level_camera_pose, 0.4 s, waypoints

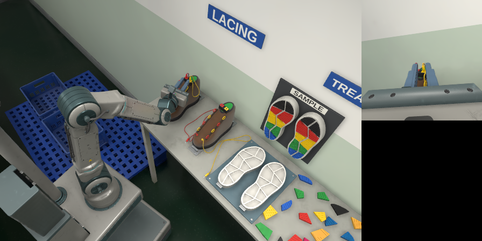R 15 815 841, 44 3 90, 89 7 -45, 17. Camera 1034, 0 79 61, 100 0 0
R504704460544503590589507455017

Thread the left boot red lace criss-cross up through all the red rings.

R500705450539525588568557453017
